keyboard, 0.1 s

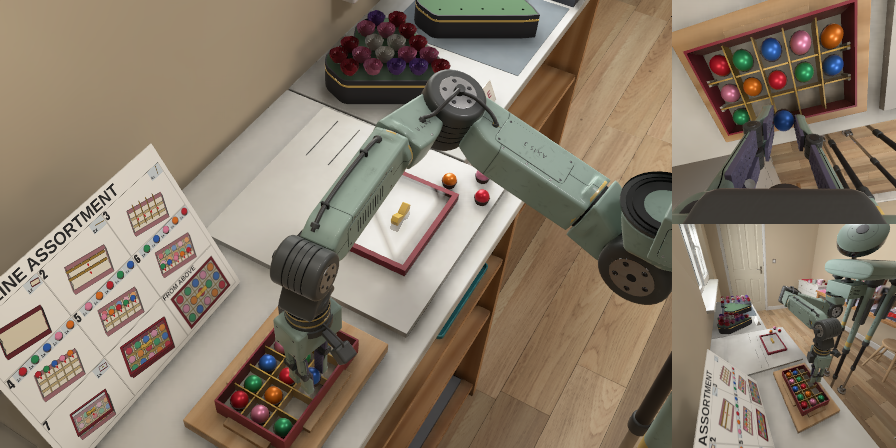R -36 1080 668, 1 100 0, 73 -1 69, 26. Base. Camera 1183, 0 75 66, 100 0 0

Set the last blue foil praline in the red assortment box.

> a6 f5 s8 x3
